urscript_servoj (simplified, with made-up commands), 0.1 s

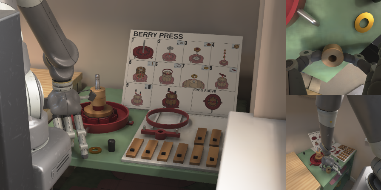R joints -43 27 -40 137 30 32 107, 414 34 16, -1 -1 -100, -82 -58 2, 45, tips 0 -37 162, 30 113 166, 0 31 159, -30 113 166. Torso joints 694. Base. Camera -818 -510 683, 91 22 -36, 24 -97 1
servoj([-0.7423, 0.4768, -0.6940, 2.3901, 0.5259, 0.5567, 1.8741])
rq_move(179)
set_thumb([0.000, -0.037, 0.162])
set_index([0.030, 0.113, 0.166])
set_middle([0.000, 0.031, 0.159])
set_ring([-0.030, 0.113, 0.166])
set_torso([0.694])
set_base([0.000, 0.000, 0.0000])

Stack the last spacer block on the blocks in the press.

servoj([-0.7949, 0.4413, -0.7594, 2.3753, 0.4429, 0.6159, 1.9153])
rq_move(204)
set_thumb([0.000, -0.030, 0.157])
set_index([0.030, 0.105, 0.171])
set_middle([0.000, 0.022, 0.157])
set_ring([-0.030, 0.105, 0.171])
set_base([0.000, 0.000, 0.0003])
